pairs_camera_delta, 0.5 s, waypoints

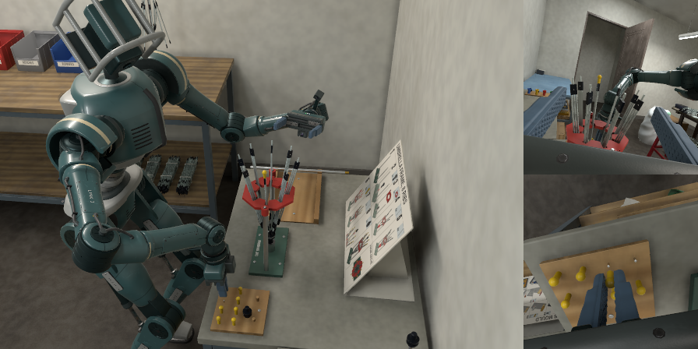R -104 312 1453, 12 82 56, 12 -57 81, 10. L 94 -130 1574, -42 33 -84, -90 -25 36, 100. Base. Camera 1149, -2 -82 -58

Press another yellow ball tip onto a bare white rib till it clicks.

R: position x=+22 y=-184 z=-90 rotation rx=+3.8 ry=+3.0 rz=-4.2 grip=-10 | base forward=+0 left=+0 turn_left=+0.0
